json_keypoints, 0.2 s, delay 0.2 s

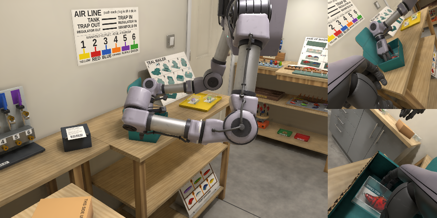R 424 -85 22, 0 0 -100, 18 98 0, 83, tips 15 -2 124, 25 95 126, 5 97 126, -11 40 65, -27 38 59. L 391 209 163, 4 -14 -99, -29 95 -14, 31, tips 15 -23 125, 23 -70 126, 5 -70 125, -11 -40 66, -27 -38 59. Base. Camera 186 1119 638, 12 -92 -38, -99 -13 0
{"right": {"points": [424.2, -85.2, 141.6, 415.3, -136.2, 21.6, 433.5, -34.6, 21.5], "thumb": [14.9, -2.3, 124.3], "index": [24.9, 95.4, 125.7], "middle": [5.0, 96.6, 125.5], "ring": [-11.3, 39.9, 65.4], "little": [-27.1, 37.8, 59.1]}, "left": {"points": [385.9, 225.4, 281.6, 383.3, 233.4, 159.2, 398.3, 184.7, 166.5], "thumb": [14.7, -23.3, 124.7], "index": [22.5, -69.7, 125.6], "middle": [5.0, -69.8, 125.2], "ring": [-11.3, -40.2, 65.8], "little": [-27.1, -37.8, 59.0]}, "base": [0.0, 0.0, 0.000]}

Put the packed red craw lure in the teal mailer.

{"right": {"points": [424.2, -85.2, 173.9, 415.3, -136.0, 53.9, 433.4, -34.7, 53.8], "thumb": [15.2, -2.1, 123.9], "index": [25.1, 95.1, 125.6], "middle": [5.0, 95.7, 125.5], "ring": [-11.4, 39.9, 65.7], "little": [-27.3, 37.5, 59.8]}, "left": {"thumb": [14.7, -23.4, 124.7], "index": [22.0, -69.8, 125.5], "ring": [-11.4, -40.2, 65.9], "little": [-27.2, -38.1, 59.1]}}
